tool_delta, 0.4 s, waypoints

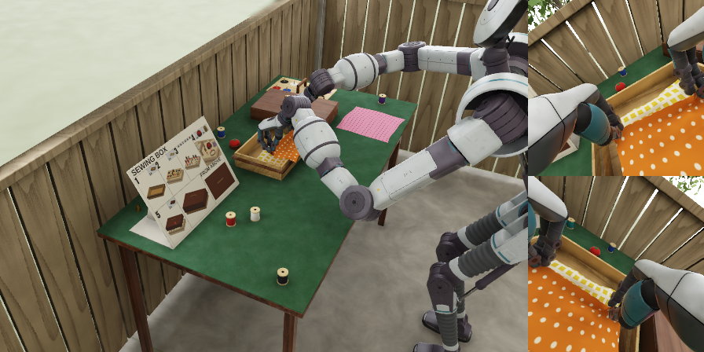R 124 1072 1871, 0 100 -3, -89 1 46, 0, tips 21 42 153, 31 60 154, 6 57 153. L 36 1069 1705, 3 100 3, 89 -1 -45, 0, tips 20 -51 153, 31 -61 154, 6 -61 154. Base. Camera 1158, 0 58 81, 100 -1 0

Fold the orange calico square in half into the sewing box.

R500534516499500500500t502519494i498487494m501496498 L499467517501500500500t504478491i498514494m501506497 B500500500
